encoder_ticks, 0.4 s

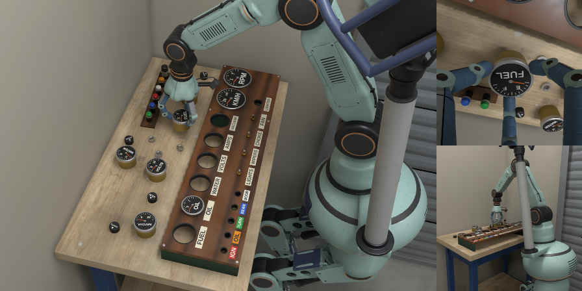R joints 7 16 106 2 48 -86, 441 -53 80, 0 0 -100, 20 98 0, 51, tips 0 -32 146, 30 18 146, -29 17 146. Torso joints 172. Camera 172 896 1084, 11 -65 -75, -97 -22 5
2125,2226,3252,2071,2592,1065,51,0,-32,146,30,18,146,-29,17,146,172

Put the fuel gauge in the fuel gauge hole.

2001,2149,3289,2042,2632,1273,36,0,-16,140,10,5,138,-9,5,138,172
